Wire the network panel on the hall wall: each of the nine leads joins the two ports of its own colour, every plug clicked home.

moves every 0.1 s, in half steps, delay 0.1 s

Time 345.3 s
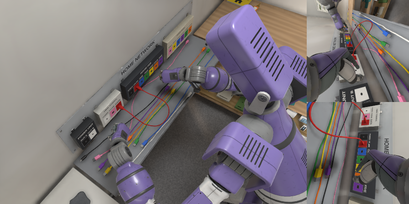C555 R505737459485563576402499481008t515530624i515564626m506544574r490540566e598741440 L443736374435565539449501414011t515472624i515435625m507457574r490460565e502717277

R524510542500538500500 L473514461500496503500
R524510542500538500500 L473514461500496503500
R524510544500538500500 L471514459500494500500
R524510544502540499500 L470514460500494500500
R524510544500540497500 L471514462500496503500
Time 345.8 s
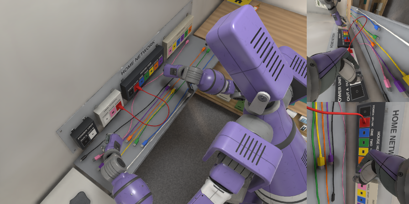C555 R513740470511563577401499515008t515530624i515564626m506544574r490540566e595743436 L436740364433564536453501412011t515472624i515435625m507457574r490460565e505715273

R523510543499538498500 L470516465500496503500
R524510544500538500500 L469518466498494501500
R525512546500538500500 L465520471500494500500
R526514548500536500500 L460524477500496500500
R531522554502534499500 L450532488500496503500
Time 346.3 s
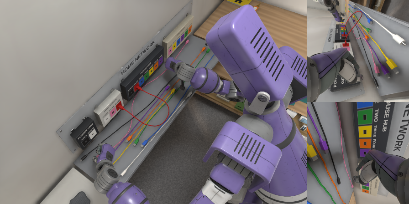C555 R520743482538563567413500549008t515530624i515564626m506544574r490540566e589742435 L428745354430564533457501410011t515472624i515435625m507457574r490460565e506716272

R533532558502532499500 L444540500500496503500
R530544550500522500500 L444540514500496500500
R521550534500512500500 L452536522
R513546518 L466528521
R505536507 L477520516
